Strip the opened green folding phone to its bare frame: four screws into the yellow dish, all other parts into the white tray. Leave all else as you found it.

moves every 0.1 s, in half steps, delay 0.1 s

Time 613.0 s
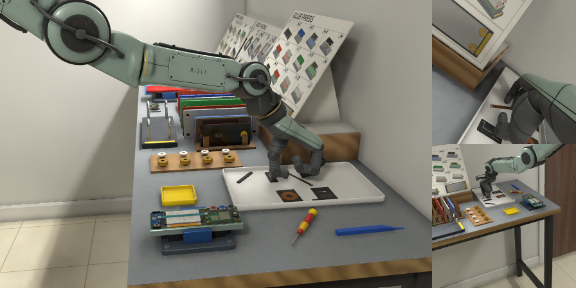C521 R543608479497600500599503512013t522535629i523580630m508552589r486548579e442522438

R506502500
R512502500i499501501
R512494502i499501501
R508488502i499500502
R504490500i500498500
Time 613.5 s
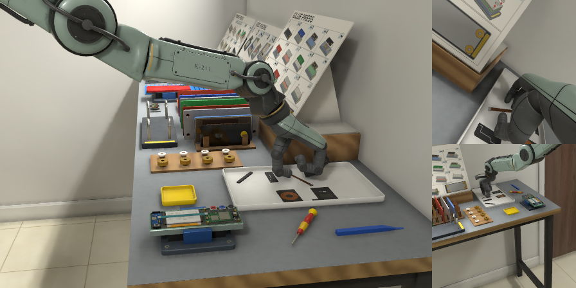C521 R545608480497600500599503512014t522534629i523582631m508552589r486548580e444519439

R500494500i500497500
hold
hold
hold
R500482498t500502500i501496500
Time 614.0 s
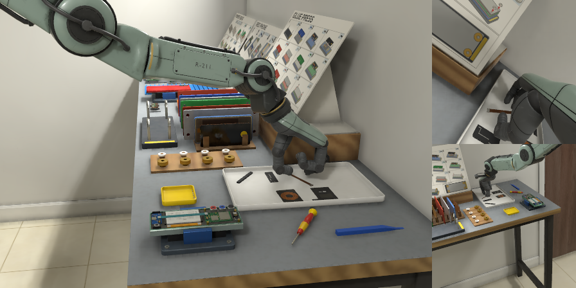C521 R546607480497600500599503512013t522534629i523579631m508552589r486548580e444519439

R496464494t500504500i501494500
R484462485500508500500
R473472477500518500500i500495499
R469476473500520498500t500502499
R465476467502524498500
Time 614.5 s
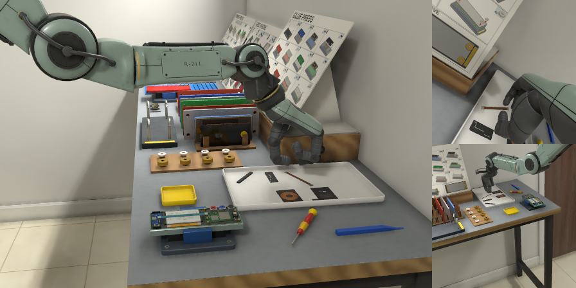C521 R542599476497600500600503504006t522538629i524573631m508552589r486548580e437528436

R453482454502534500500t500502500
R440488442502544500500t500502500i500499500
R426494432502550498500t500499500i500498500
R418498423502554498500t500504498i501494498m500500498r500500498
R415500419502558498500t500502500i500499500m500500501r501500500
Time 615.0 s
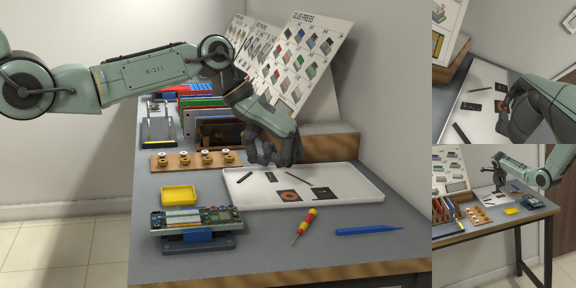C521 R526595461501600504594501466003t522540628i524571631m508552589r486548580e420543429

R415500419502558498500t500504499i500498499m500500499r500500499
R415502419500558498500t500500501i500503501m500500502r500500501
R415500419500558500500
R415500421502558500500m500500501
R416502423502558500500
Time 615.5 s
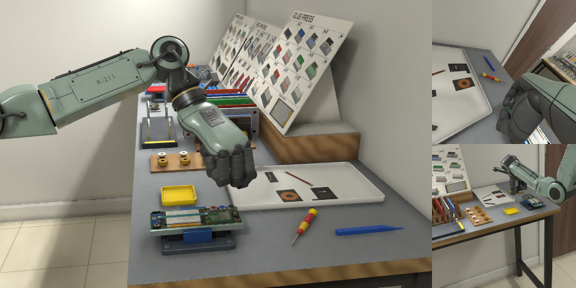C521 R503594439507600506563500422000t522542628i525571630m508552590r487548579e401553421

R428506434500554500500
R442512444500548500500
R455518457500544500500
R465522469502540500500
R481514481500524500500
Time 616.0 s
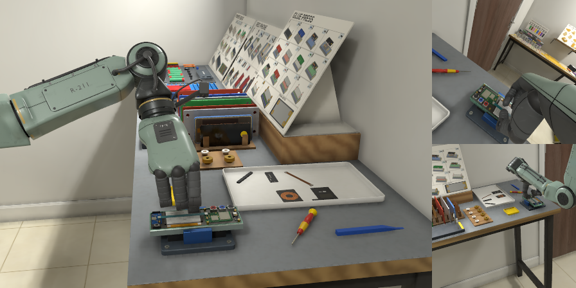C521 R486597424512599504521502402000t522542628i525571631m508552590r487548580e392556416

hold
hold
hold
R500508500
R500514500
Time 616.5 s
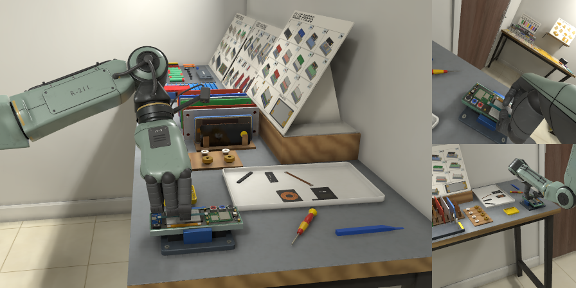C521 R485598422512599503515502401000t522542628i525571631m508552590r487548580e392556415

R500512500
R500508500
hold
Ri499500500
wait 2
Rt500503501i500497501
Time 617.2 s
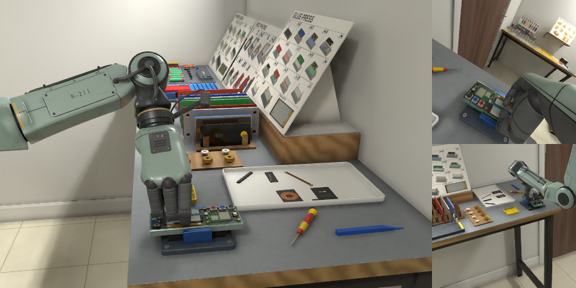C521 R485600422512599503515501401000t522542628i524571630m508552590r487548580e391556415

Rt500504501i500496501
Rt500504500
Rt500504500i501495500
Rt500499500i501495500
Rt500501499i500499499
Rt500503498i500498498m500500497r500500497
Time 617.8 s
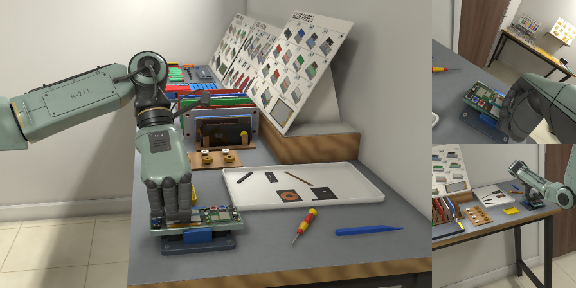C521 R485600422512599503515501401000t522545629i525566631m508552590r487548580e391556415

Rt500505497i500497497m500500496r500500496
hold
Rm500500496r500500497
Rt501504499i501497499m500500496r500500497
R500496500r500500497
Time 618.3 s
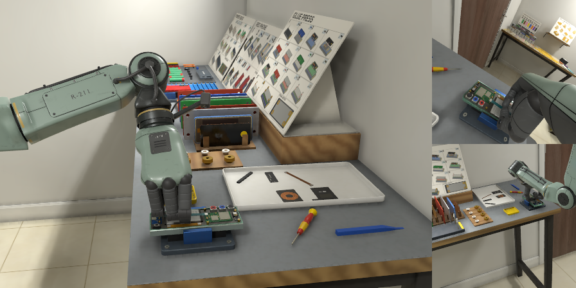C521 R485601422512599503515501401000t522546628i525565629m508552585r487548575e391556415

R500492500m500500496r500501497
R500490500500502502500t500503499m500500496r500501497
R502486500500502506500
R502478500500500510500m500501498r500501498
R502480500500500510500
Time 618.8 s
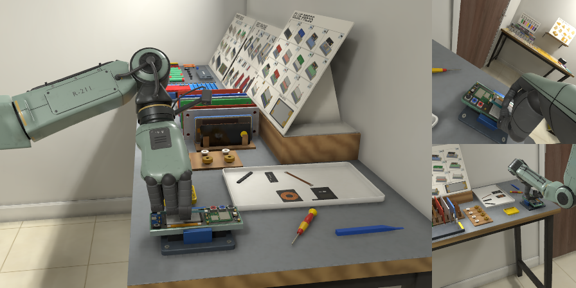C521 R484598422510599503514502401000t522547628i526565630m508552579r487549571e393555416

R500490500
hold
hold
R520496511498484500500
R541492521498470500500
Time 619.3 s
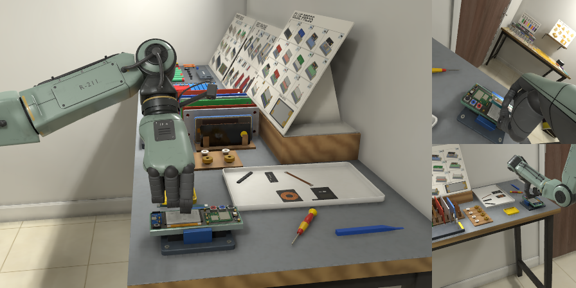C521 R484596422505600503514502401000t522547628i526565630m508553578r487550570e395555417

R561484532498462502500
R573478536500454502500
R579470541500448500500
R581464541500444500500
R585458545500442500500
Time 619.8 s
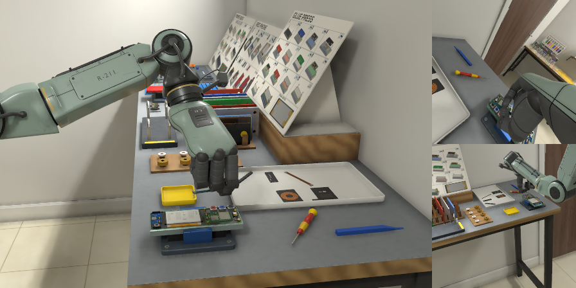C521 R501591431502600503550501414000t522547628i526565630m508553578r487550570e403552420

R589454545500442500500
R592454547500444500500
R592454547500444500500
R592456547500440500500
R592458547500440500500
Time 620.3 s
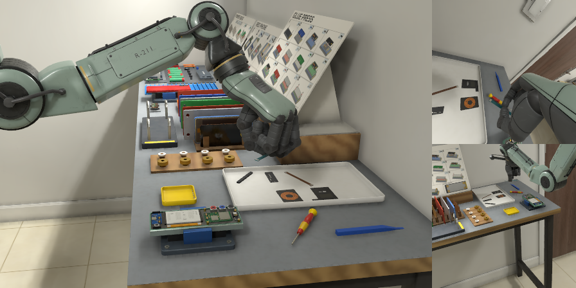C521 R525579444498600502588502452000t522547628i526565630m508553578r487550570e420544424

R594466549500450500500
R592476549502460498500
R583486545502468498500
R569492536502474498500
R563494532502478498500
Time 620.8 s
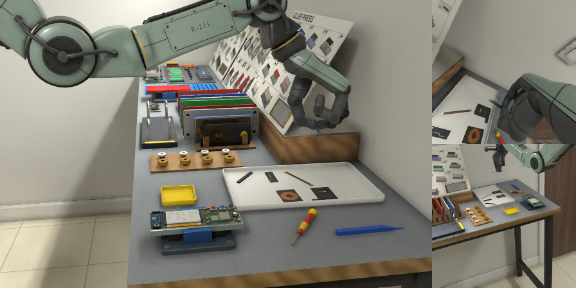C521 R550571457496600499600504495000t522547628i526565630m508553578r487550570e441527428

R555496530502480498500
R547496526500482498500
R530498515500490498500
hold
R500500500502500498500
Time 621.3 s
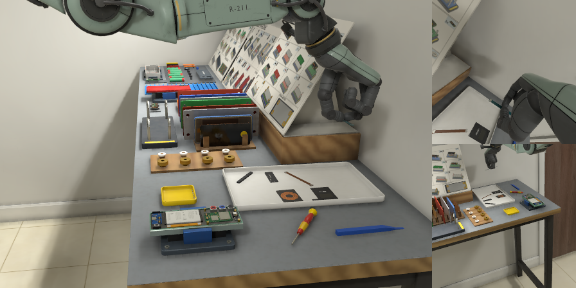C521 R564570464496600498599504512000t522547628i526565630m508553578r487550570e454509431

hold
hold
R500508500e498510498
R500520500e498520500
R498532500e498532500
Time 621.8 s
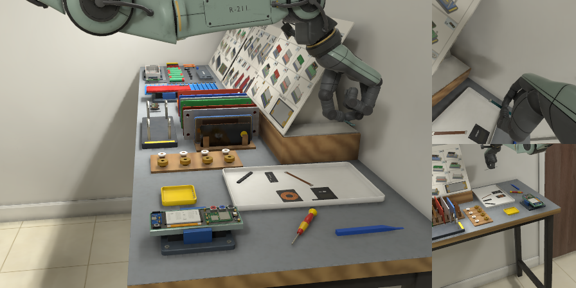C521 R564571464497600499599503512000t522547628i526565630m508553578r487550570e454511431

R500542500e500538500
R500552500e500542500
R500550500t501503498i500498499m500500501r500500501e500542500
R500542500e500542500
R500538500e500542500
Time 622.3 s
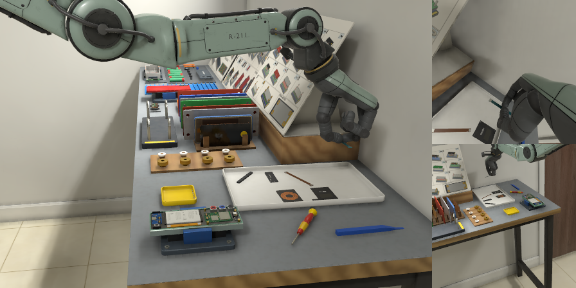C521 R564583464496600499599504512000t522547628i526565630m508553578r487550570e454521431

R500542500e500542500
R500540500e500542500
R500540500e500542500
R500542500e500542500
R500540500e500542500
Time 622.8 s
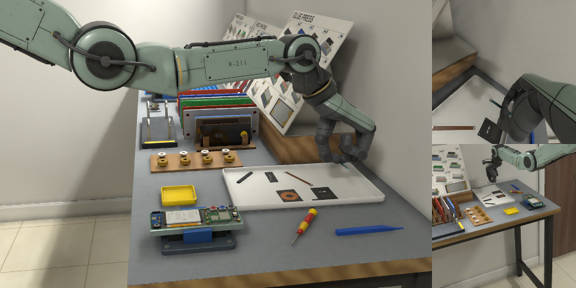C521 R564594464497600499599504512000t522547628i525565630m508553579r487550570e454532431

R500538500e500542500
R500536500e500542500
R500530500e500542500
R500518500e500528500
hold
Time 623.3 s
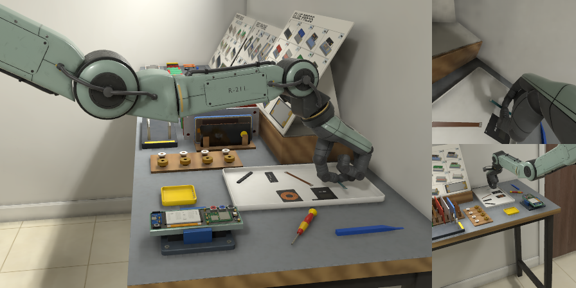C521 R564605464497600499599503512000t522547628i525565630m508553579r487550571e454544431

hold
R498506500
R498514500
R498518500
R500516500t501502499i500498499m500500501
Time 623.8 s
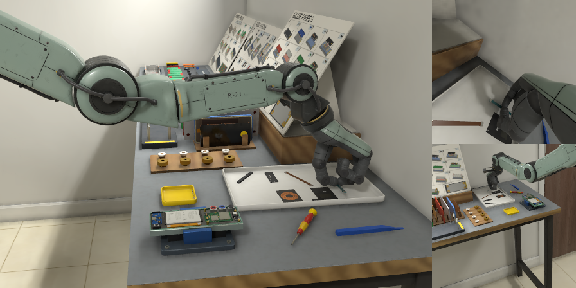C521 R563607464497600499599503512000t522547628i525565630m508553579r487550571e454545431

Rt500501500i500499500
Rt500499500i500501500m500500499
Rm500500499
Rt500498500i500502500
Rt500498500i500502500
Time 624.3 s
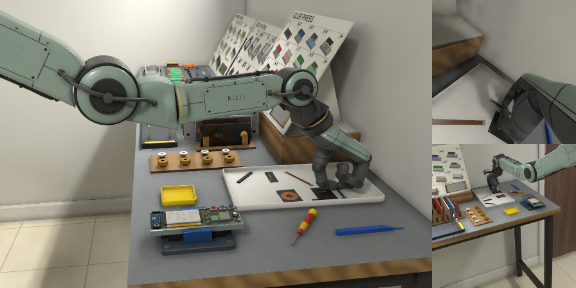C521 R564608464497600499599503512000t522547628i525565630m508553579r487550571e454545431

Rt500496500i499504500
Rt500493500i499509500m500500503r500499503
Rt500490502i498514501m500499507r500499506
Rt500492501i498512501m500500507r500499506
Ri498509501m500500507r500499505
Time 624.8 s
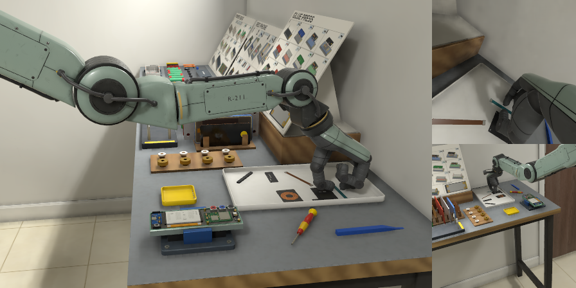C521 R563609464497600499599503512005t522540628i524574629m508553582r487549573e454545431

Rt500497500r500499504
Rt500499500m500500503
R506502502
R510500502i500500501m500500501
R512494502
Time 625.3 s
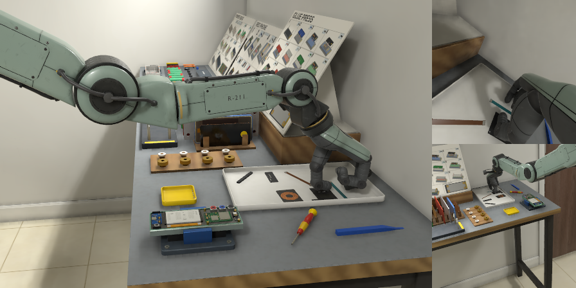C521 R564608464497600499599503512014t522534629i523581630m508553589r487548579e454545431

R508488500i500499501
R504490500i500498500
Ri500497500
R500498500
hold
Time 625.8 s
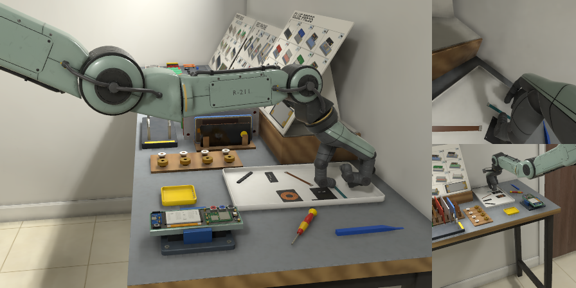C521 R566607464497600499599504512013t522534629i523580631m508553589r487548580e456541431

hold
hold
R500492500e500492500
R500480500e500480500
R500466500e500468500
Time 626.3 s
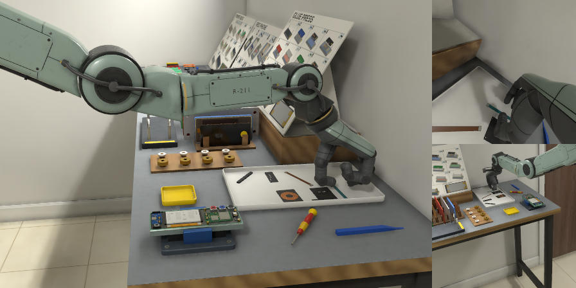C521 R566605464497600499599503512012t522534629i523579631m508553589r487548580e456541431

R500456500e500462498
R500450500e500462498
R498456500e498464500
R498462500e500462500
R500462500e500458500
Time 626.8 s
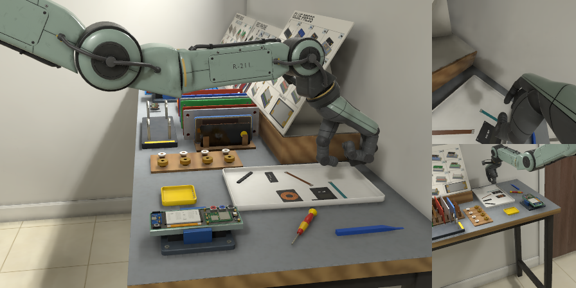C521 R566594464497600499599503512012t522534629i523579631m508553589r487548580e456532431

R500460500e502458500
R500456500e500460500
R500460500e500460500
R500462500e500460500
R500462500e500460500
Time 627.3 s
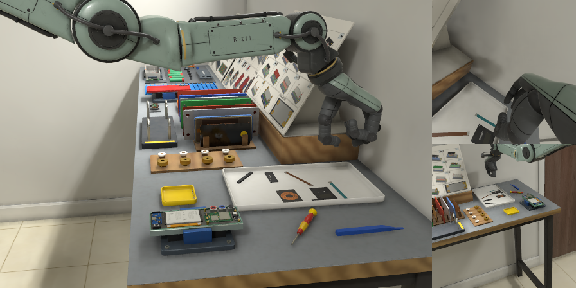C521 R566582464497600499599503512012t522534629i523579631m508553589r487548580e456520431

R500460500e500460500
R500460500e500460500
R500466500e500460500
R500476500e500462500
Re500478500
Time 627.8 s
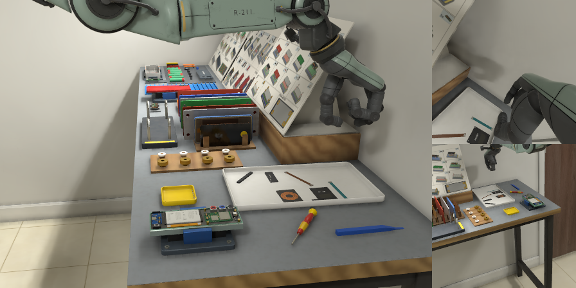C521 R566572464497600499599503512012t522534629i523579631m508553589r487548580e456509431

hold
hold
hold
hold
R482504491502508498500t500498500i500502500
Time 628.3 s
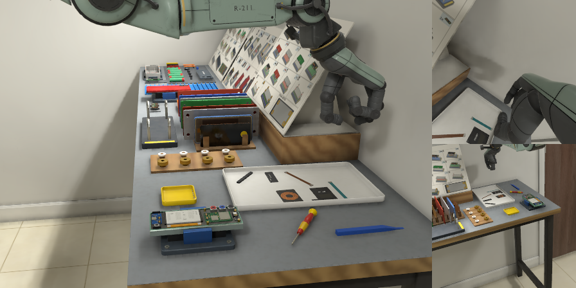C521 R566572464497600499599503512012t522534629i523579631m508553589r487548580e456506431

R465510483502516498500t500494500i500505500
R451516476502522498500t500490501i499508499
R445516470502528498500i499507499
R439520468502532498500t500496500
R431522464502536498500t500499499
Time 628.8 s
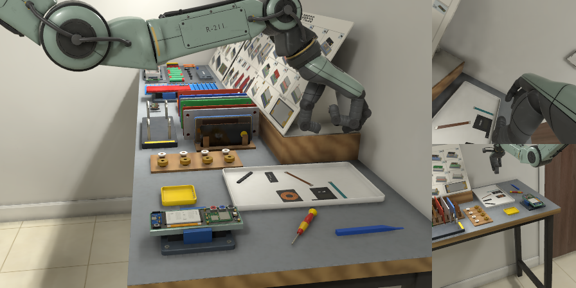C521 R555575458499600502600501493026t522525630i522587630m508553589r487548580e444523429

R417526455502542498500
R406530451502546496500
R400530451502550496500
R400530449502550498500
R402530449502550498500
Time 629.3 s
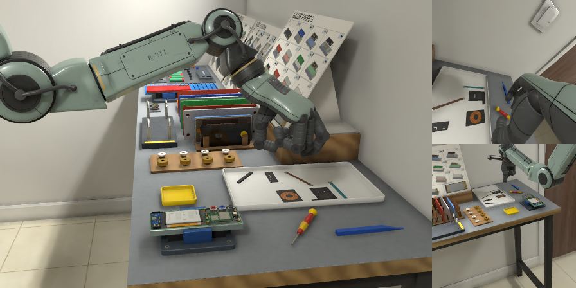C521 R531582446506600505588497453026t522525629i522588630m508553589r487548580e422543425

R402532449502552496500
R400532449502552496500
R400532449502550498500
R402530449504550498500
R410530453504548498500
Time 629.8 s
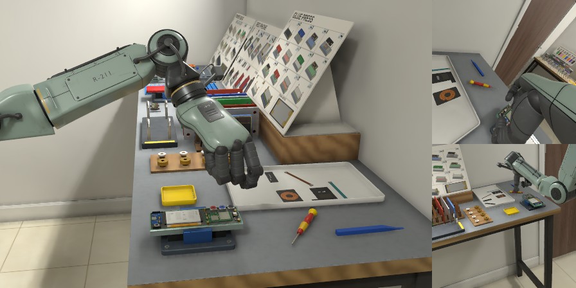C521 R504590432513599505556497417026t522525629i522588630m508553589r487548580e401553419

R423530461502546498500
R439528470502544498500
R451526476502542498500
R465520483500532498500
R484510491500516500500
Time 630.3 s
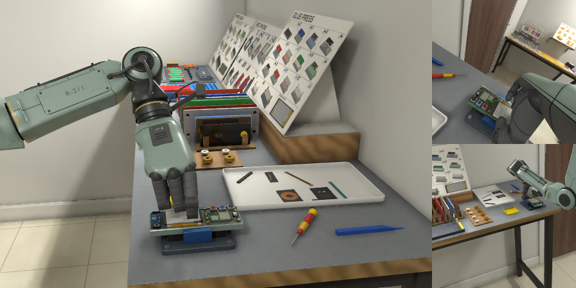C521 R486597423518598502518498402026t522525629i522588630m508553589r487548580e390556415

R496502498
hold
hold
R502506500
R502514500
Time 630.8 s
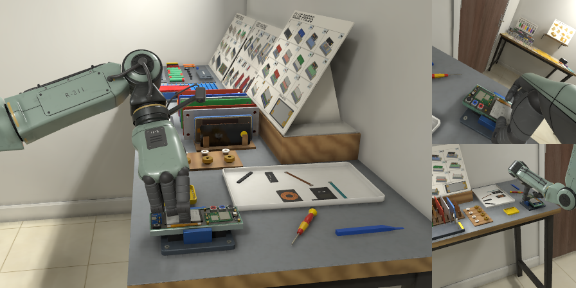C521 R485598422518598501515499401026t522525629i522588630m508553589r487548580e389556415

R500514500
R498510500
hold
R500502500
hold
hold
